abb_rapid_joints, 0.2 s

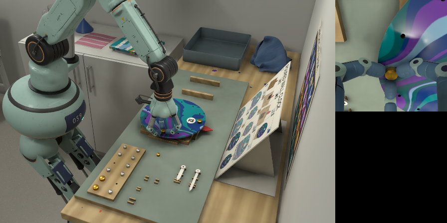R joints 8 28 104 2 40 -70, 471 -72 58, 1 0 -100, 50 87 0, 19, tips 0 -18 132, 15 8 131, -15 8 132. Torso joints 265. Base. Camera 820 -978 836, -28 77 -58, 93 36 2
MoveAbsJ [8.4,27.8,103.8,1.9,39.6,-70.0], vmax, fine, tool0;
g_MoveTo 18.7;
Set_thumb [0.0,-17.9,131.5];
Set_index [14.7,8.3,131.5];
Set_middle [-15.3,7.8,131.7];
Set_torso [264.8];
Set_base [0.0,0.0,0.0];

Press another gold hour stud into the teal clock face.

MoveAbsJ [8.5,27.5,103.8,1.9,39.9,-70.1], vmax, fine, tool0;
g_MoveTo 21.5;
Set_thumb [0.0,-18.9,132.5];
Set_index [16.1,9.2,132.0];
Set_middle [-16.3,8.8,132.1];
